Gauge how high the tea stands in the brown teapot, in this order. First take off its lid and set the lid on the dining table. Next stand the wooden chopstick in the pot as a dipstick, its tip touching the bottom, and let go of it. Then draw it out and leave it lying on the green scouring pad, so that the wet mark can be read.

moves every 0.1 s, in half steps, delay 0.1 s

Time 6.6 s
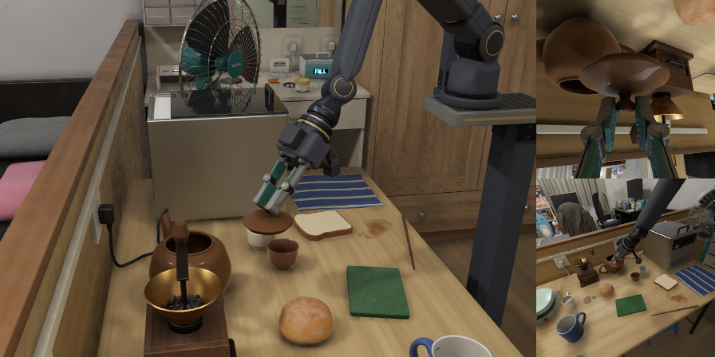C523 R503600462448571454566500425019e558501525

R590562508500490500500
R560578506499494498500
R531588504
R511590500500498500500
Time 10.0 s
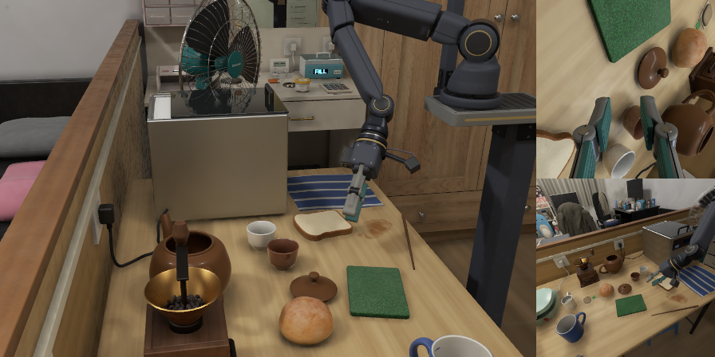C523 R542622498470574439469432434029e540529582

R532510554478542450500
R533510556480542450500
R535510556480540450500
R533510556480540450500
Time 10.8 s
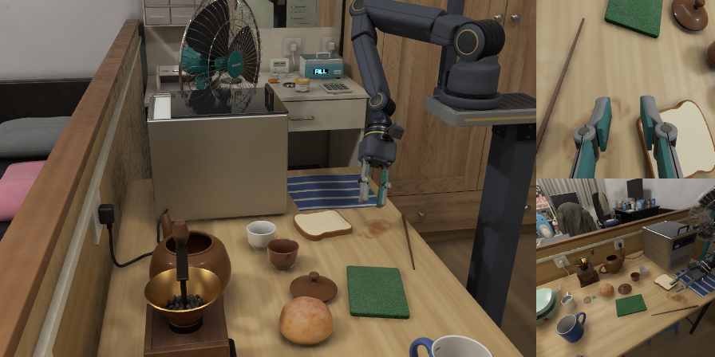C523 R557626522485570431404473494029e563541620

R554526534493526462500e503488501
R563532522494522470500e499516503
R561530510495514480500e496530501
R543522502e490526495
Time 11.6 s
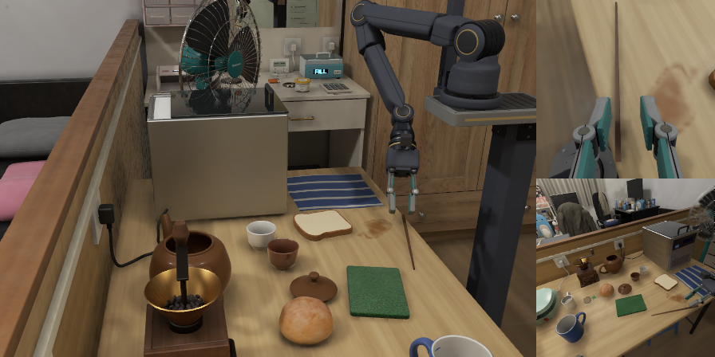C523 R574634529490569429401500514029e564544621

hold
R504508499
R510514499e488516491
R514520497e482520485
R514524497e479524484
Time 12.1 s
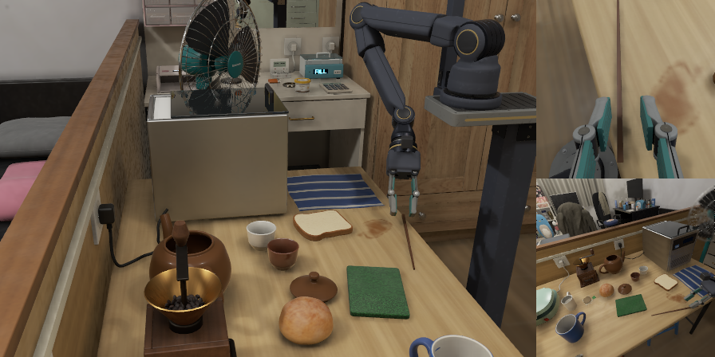C523 R575636528490569429401500513029e563545620

R508522497e484520485
R502516499e488512489
R500508500e494504494
Re497500497
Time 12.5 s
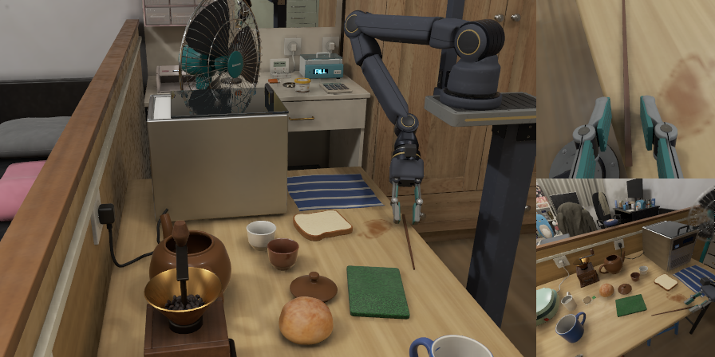C523 R577640528490569429401500514029e560550618

hold
R500500500500500500471
hold
hold
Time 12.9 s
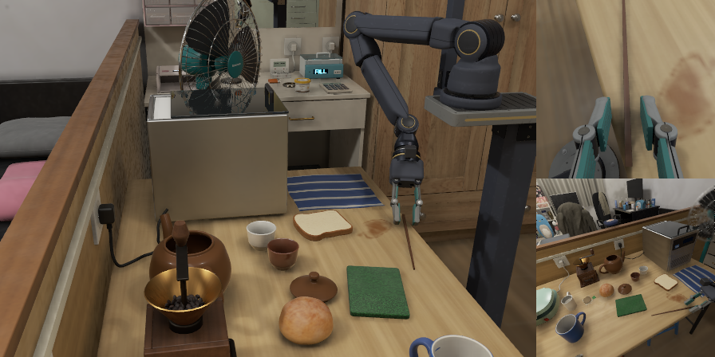C523 R577641528490569429401500513029e559550617

hold
hold
hold
hold
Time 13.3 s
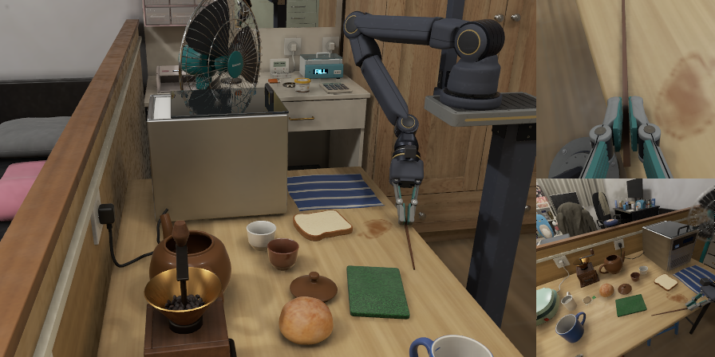C523 R577641528490569429401500513006e559550617

hold
hold
hold
R494490502e496484495
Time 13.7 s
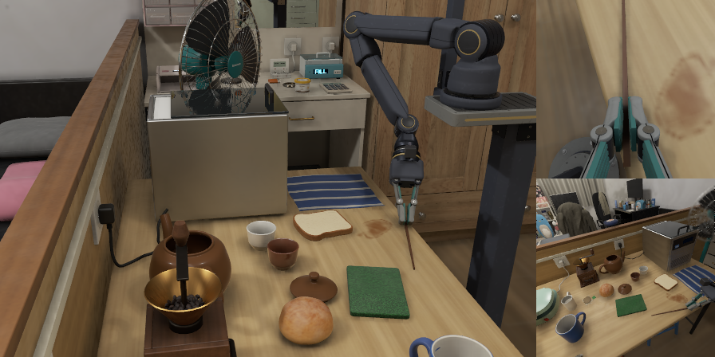C523 R577641528490569429401500513005e559550617

R487478500e488466489
R472462493501498502500e479444476
R453450483502498506500e475428466
R434444464502496512500e470424451
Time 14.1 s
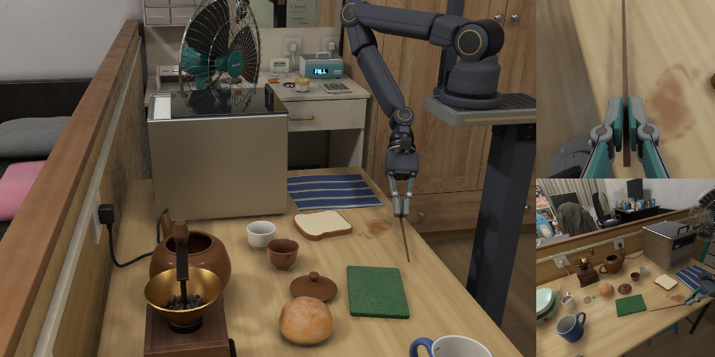C523 R572634527490570429401499513005e557542614

R422442447503492516500e466424436
R417442438504492518500e469422426
R417444438505492520500e480424424
R413444442505490521500e492426429
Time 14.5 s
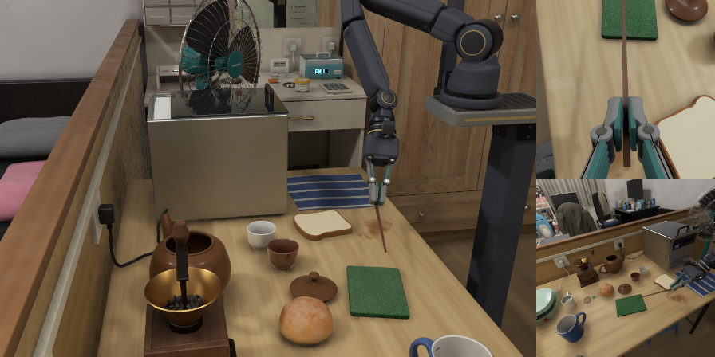C523 R555622515486571431401487507005e550524600

R409444447506488523500e501430436
R403444454508488529500
R399444460510486533500
R397446467512482534500
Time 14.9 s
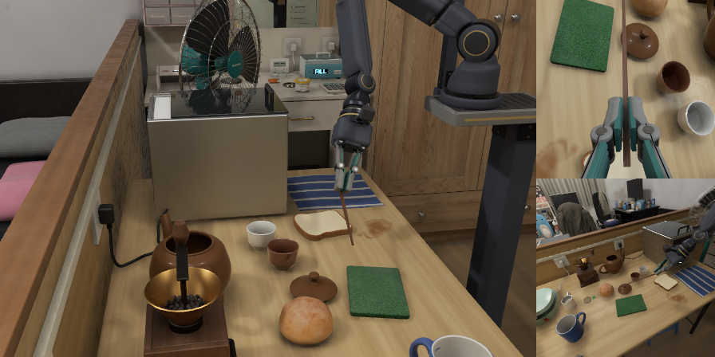C523 R535609504479572434405468496005e549508585

R395446474515480537500
R393444481519480540500
R392444483522478543500
R391442486525476546500
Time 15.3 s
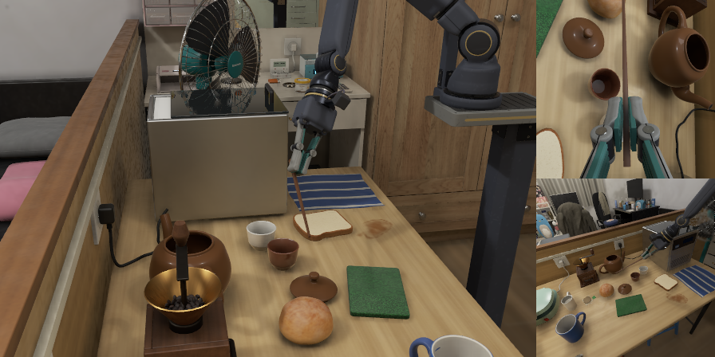C523 R511597499468573439420445476005e553499576

R393440487528474548500
R395438484531472551500
R398436481533472550500
R405434477535474549500
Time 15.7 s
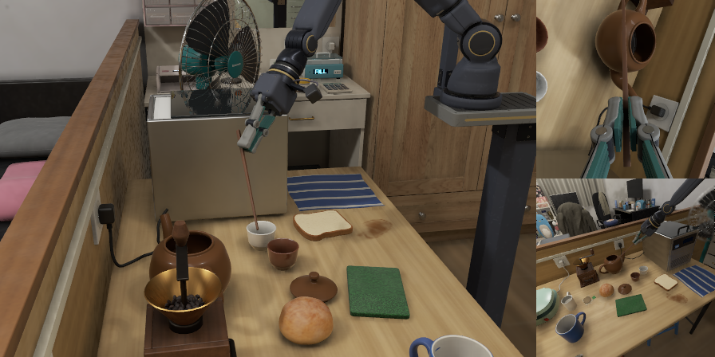C523 R488584495454571447452430448005e554495566

R414440473536476547500
R430450472531478540500
R446460474527482533500
R464476483519488523500
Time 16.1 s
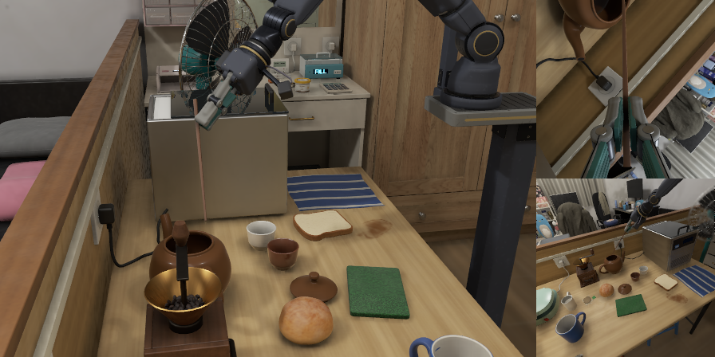C523 R470571489441566455485435425005e555493554

R480486490511494513500
R490494497506498506500
hold
hold
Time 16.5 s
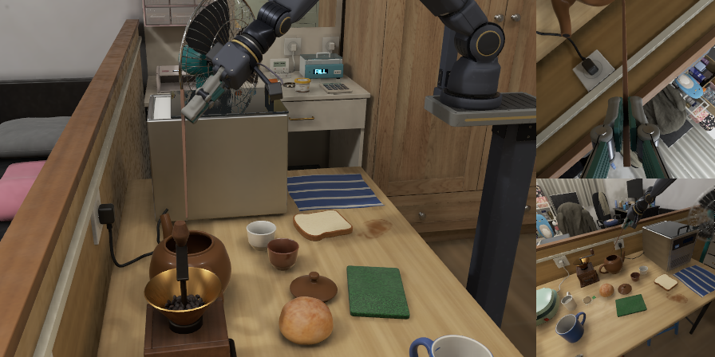C523 R466568487436564457495441419005e555494548

hold
hold
R501512497
R500526494
R500544489
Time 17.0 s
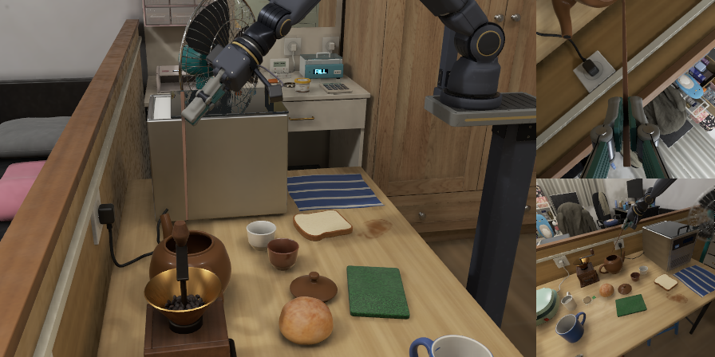C523 R466570487437564457494441419005e555494547

R503558484
R503568480
R504570475e495534432
R503572473e496540429
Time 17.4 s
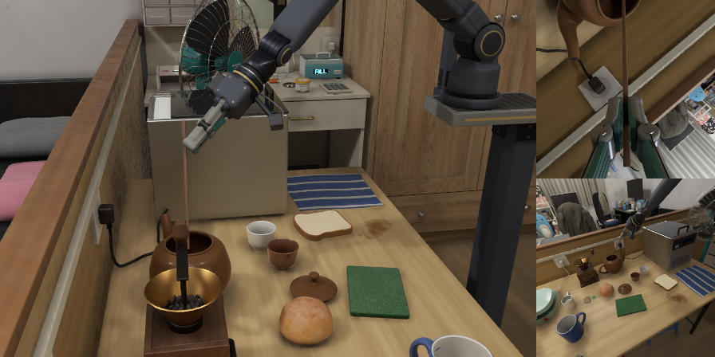C523 R467583483437564457494441420005e554499538

R503572473e496546436
R504568475
R505562477
R502546482
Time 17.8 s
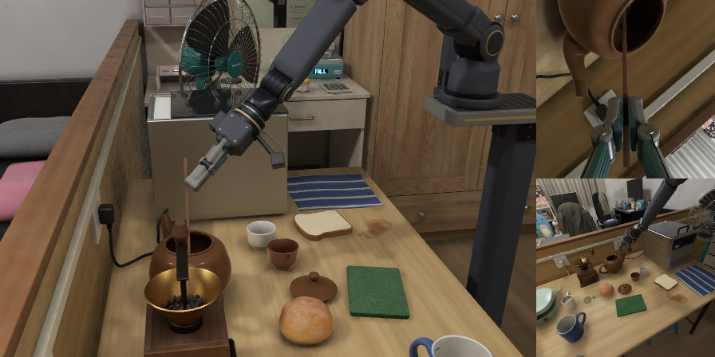C523 R468599477437564457494441420005e552508524

R502532489
R502522493
R502516493
hold
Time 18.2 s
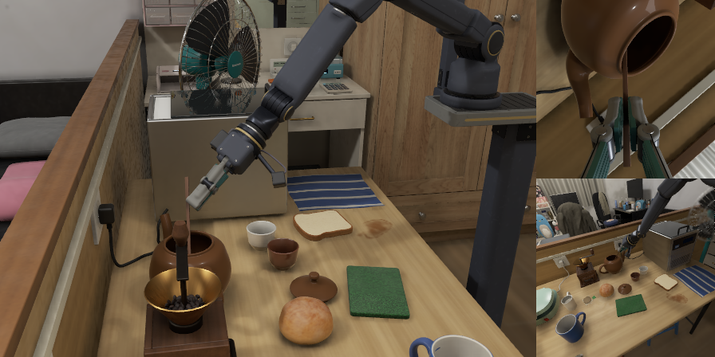C523 R468606475436564457495441419005e552515519

R500502500
hold
hold
R500502500500500500540
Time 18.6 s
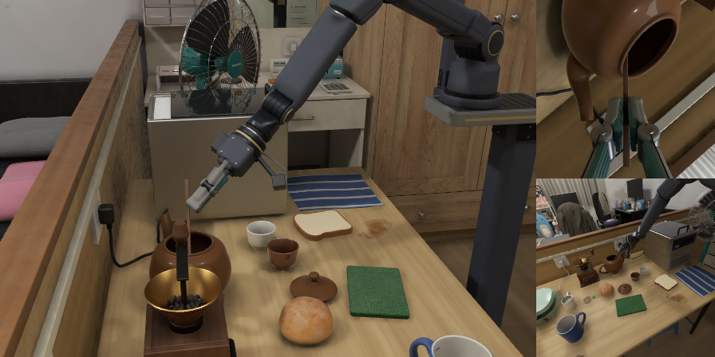C523 R468606474436564457494441420005e552515518

R500502500500500500540
R500500500500500500540
R502500499500500500540
R500500500500500500540
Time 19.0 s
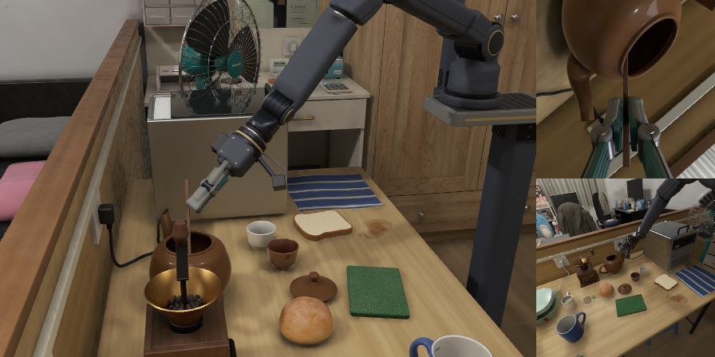C523 R468606474436564457494441420008e552515518

R500500500500500500539
hold
hold
hold
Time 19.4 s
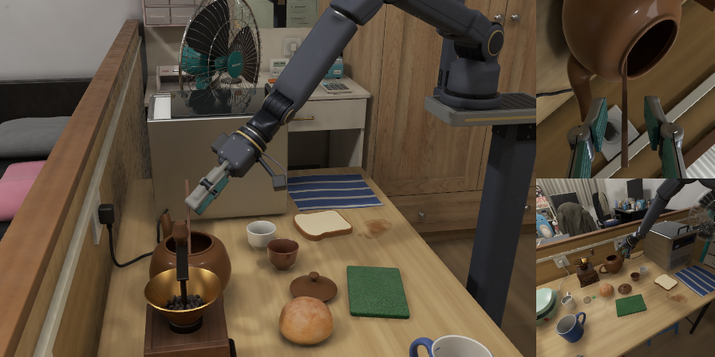C523 R468606474436564457494441420041e552515518

hold
hold
hold
R503496501
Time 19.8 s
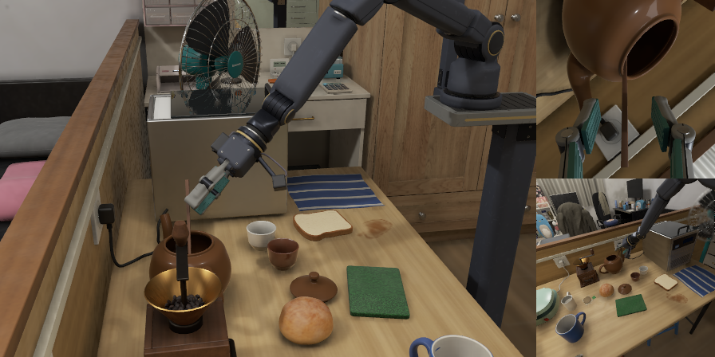C523 R468606474436564457494441420050e552515518

R508492506
R514486510
R519480512
R520478514
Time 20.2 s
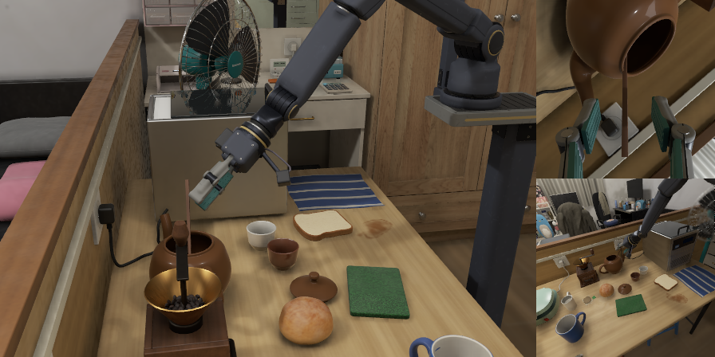C523 R470604476436564457494441420050e553513518

R517482511
R511490507
R503496503
R501500502
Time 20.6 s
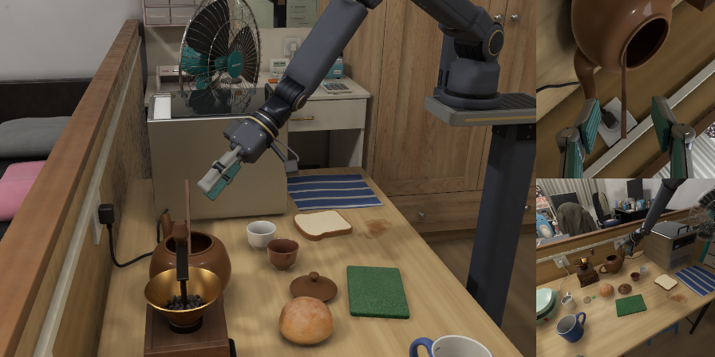C523 R474601478436564457494441420050e556508519

hold
hold
R496502501499504503482
R490502501499508504500
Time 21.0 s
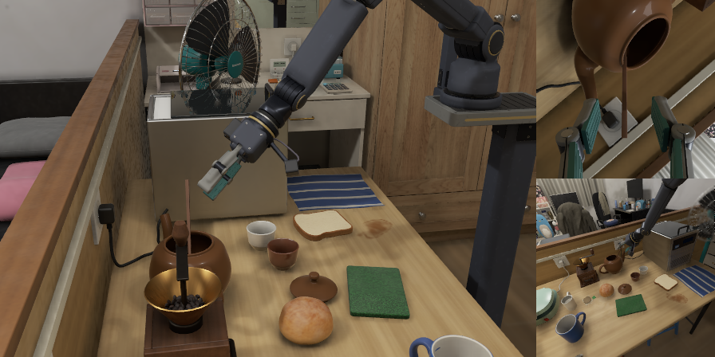C523 R473601478436564457494441420050e556508519

R481506500498512507500
R475508501497514510500
R478510497496508508500
R483508495499504504500
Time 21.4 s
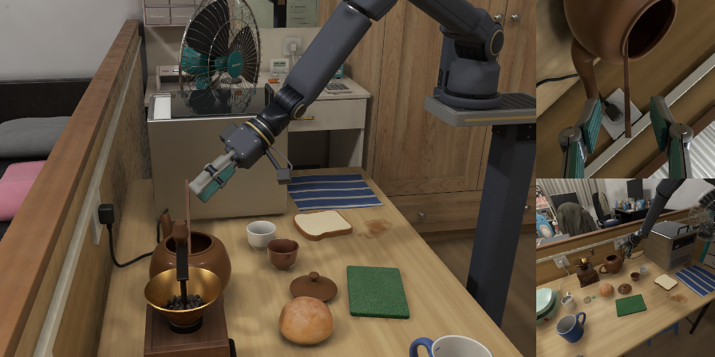C523 R469602478429559462491439421044e558512513

R490504497
R499502498500500500500
hold
R500500500500500500468
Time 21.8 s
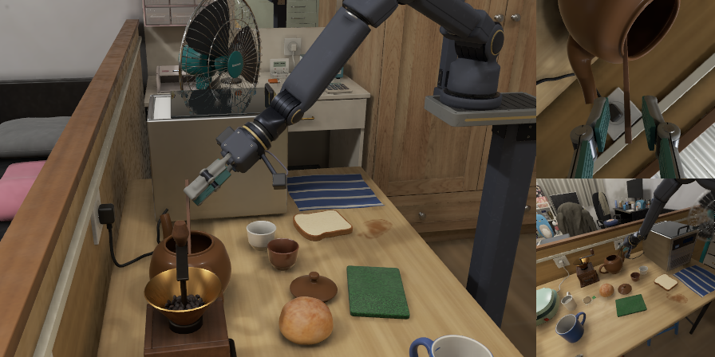C523 R468603478428559463491439422032e557515511

hold
hold
hold
hold
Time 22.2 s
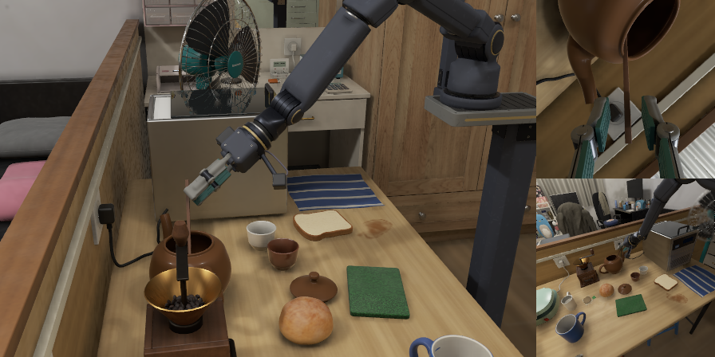C523 R468603478428559463491439422029e557515511

hold
hold
hold
hold
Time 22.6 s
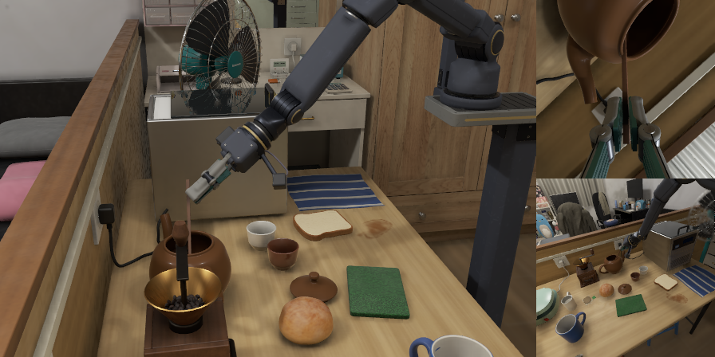C523 R468603478428559463491439422006e557515511

hold
hold
hold
R501490497504500501500
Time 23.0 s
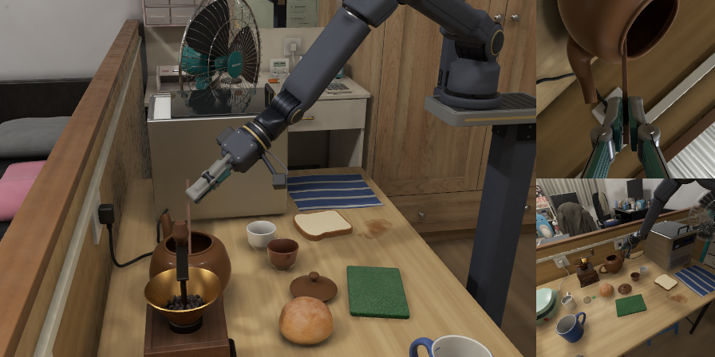C523 R468603478428559463491439422006e557515511

R500476494509500501500
R502454487518500502500
R502434480527500503500
R501418474533500503500
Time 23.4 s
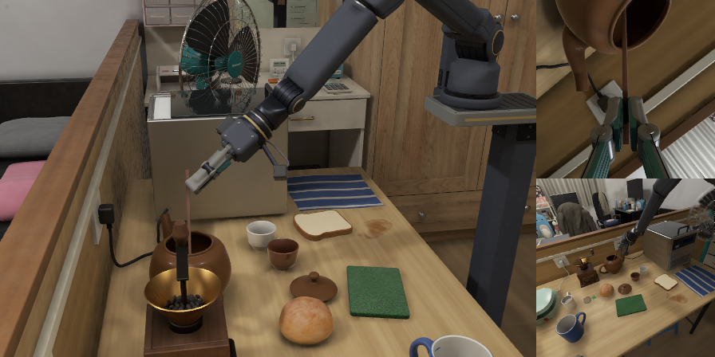C523 R468596476427561468492447416006e561511509

R501410472533500503500
R501400478527500503500
R499392490520502502500
R502388506508502499500
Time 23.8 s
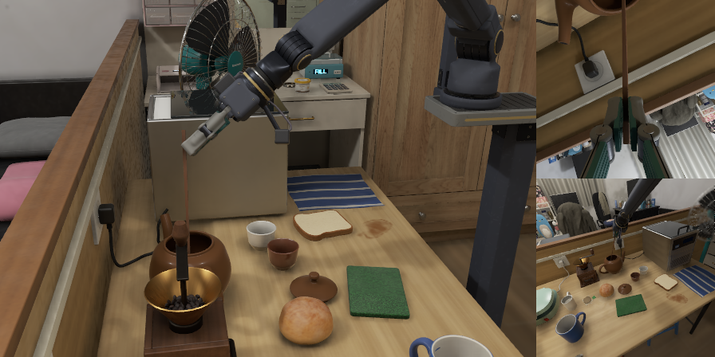C523 R468575471426565483493466406006e569504507

R509396520494506494500e507438561
R527444539472514482500e502440576
R546498552458520470500e502446578
R559536551453524464500
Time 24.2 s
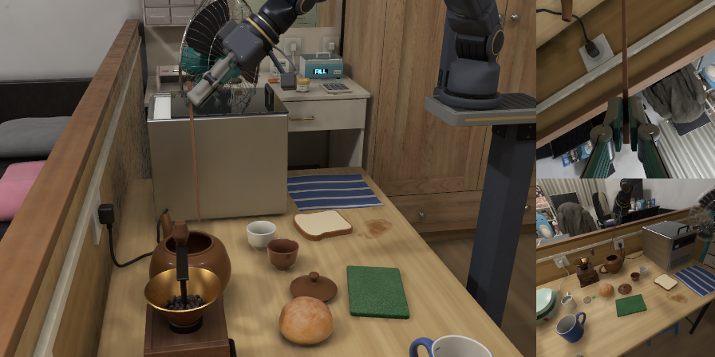C523 R472558477431570480482457411006e572491519

R565552547454528461500
R574562540454528459500
R580568533456528458500
R586570527459530457500
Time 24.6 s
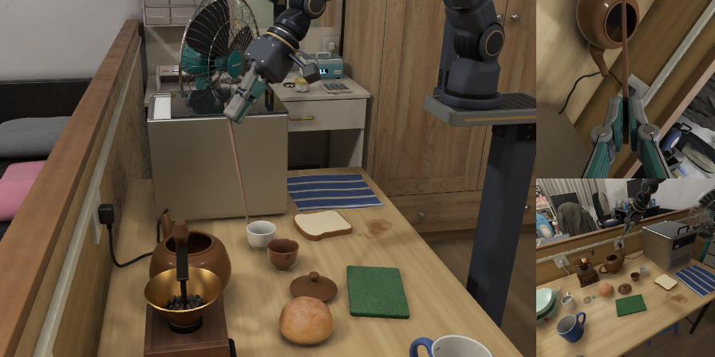C523 R488570487447578467451440437006e571484535

R594572520462530454500
R600570513464530453500
R603568508467530454500
R605564503471528455500
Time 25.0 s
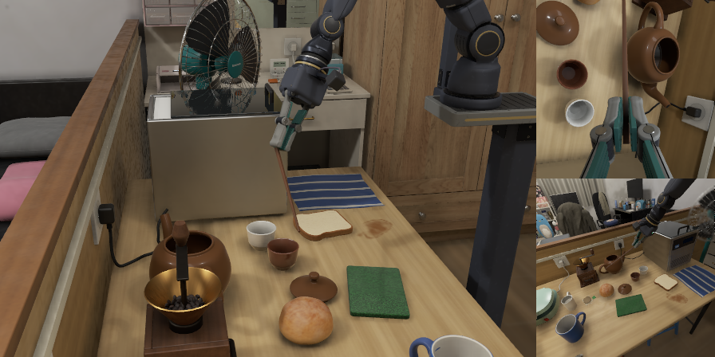C523 R508585490465582454421448468006e566484550

R606560499473526454500
R602562494476524457500
R594564490480522461500
R587568488483520464500
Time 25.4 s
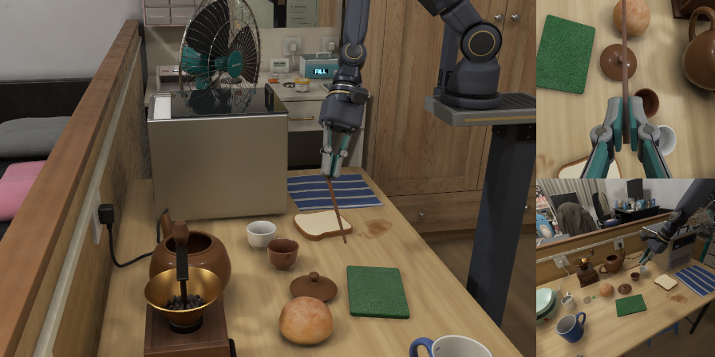C523 R531598489481580444404473494006e556492565

R579572489486516467500
R565580492489512474500e442612527
R550586493491510480500e449618518
R532584495495506487500e462610512
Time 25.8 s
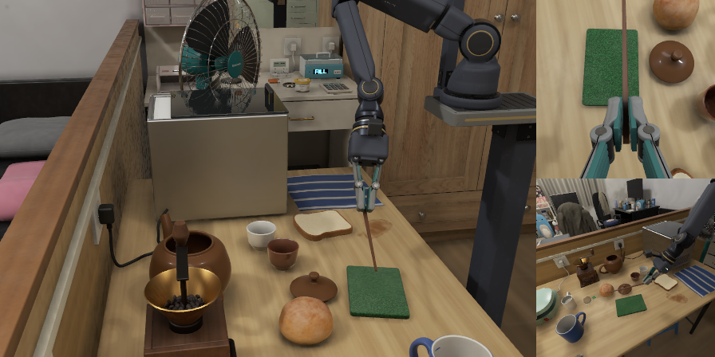C523 R547615487492577437400495507006e542514574

R515574499500504494500
R506554500
R502534499500500500500
R500516500
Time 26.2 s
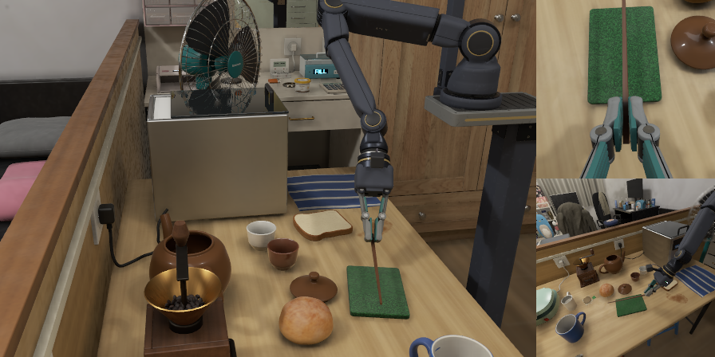C523 R550629486494577436400500510006e536535575

hold
hold
hold
R501508497
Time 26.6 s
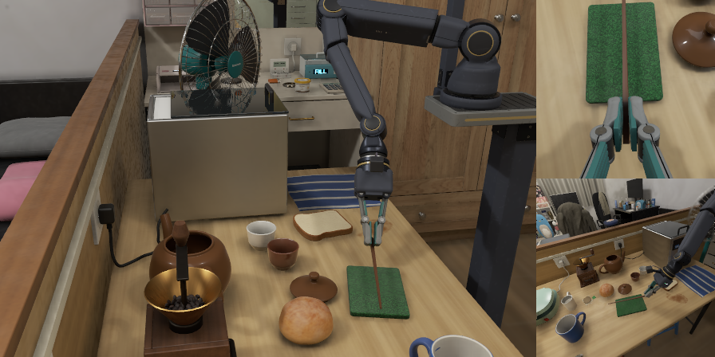C523 R550631486494577436400500510006e536537575

R502518495
R502528493
R504536492
R502530495
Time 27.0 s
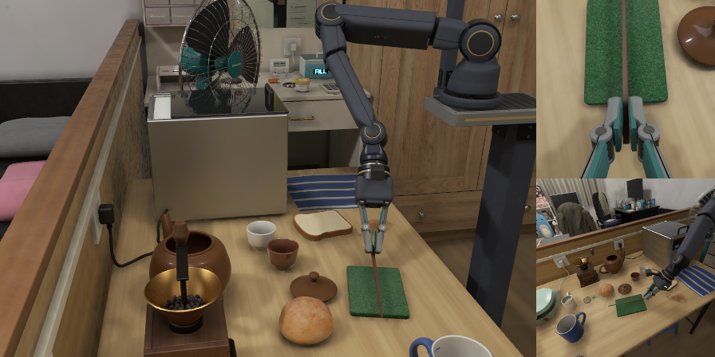C523 R550635485494576436400500510006e535541574

R499520498
R498510501
R500504500
hold
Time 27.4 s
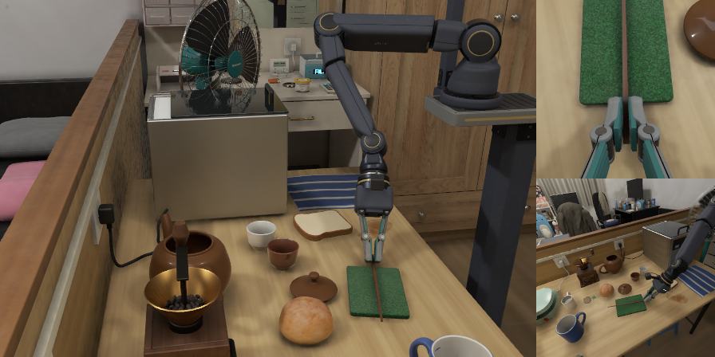C523 R551639485494576436400500510006e535546574

hold
R500500500500500500524
hold
hold
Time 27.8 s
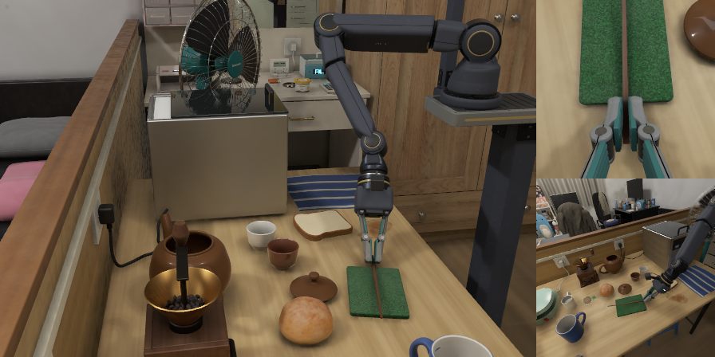C523 R550639485494576436400500510006e535547574

hold
hold
hold
hold
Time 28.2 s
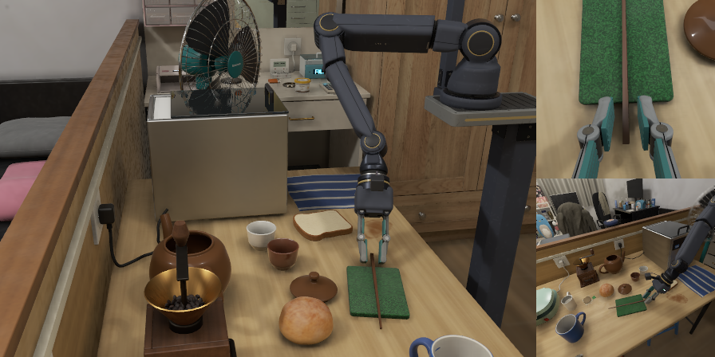C523 R550639485494576436400500510028e535547574

hold
R500498500
R500488500
R502472499
